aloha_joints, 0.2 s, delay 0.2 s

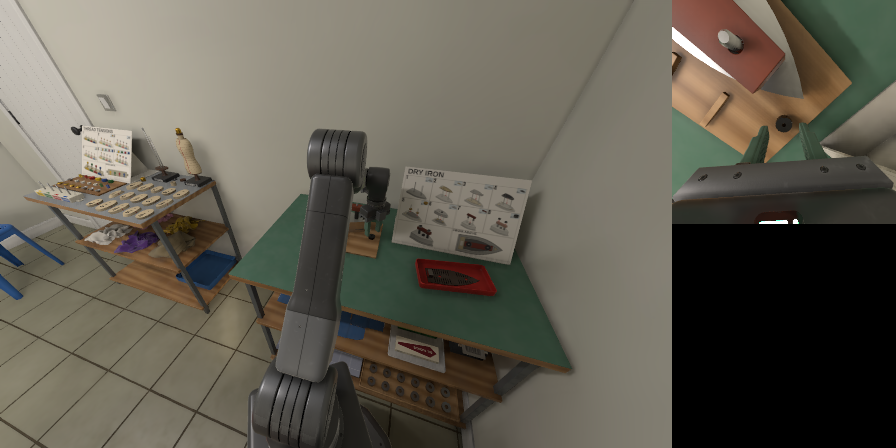R joints 31 48 63 0 69 -45, 546 -364 49, 0 0 -100, 25 -97 0, 43. Torso joints 346. Camera -84 -26 603, 77 -23 -60, -28 -96 0
[0.535, 0.839, 1.106, 0.000, 1.201, -0.790, 0.39, 0.346]

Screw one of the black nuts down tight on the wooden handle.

[0.533, 0.860, 1.122, 0.000, 1.162, -0.788, 0.39, 0.346]
